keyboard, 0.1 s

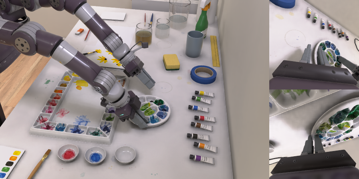R 41 766 787, 59 80 -1, 22 -15 96, 11. L 74 733 977, 68 64 -35, -15 -34 -93, 24. Camera 790, 1 62 79, 100 -1 0

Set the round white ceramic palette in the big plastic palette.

R> w3 q1 x11 L> f1
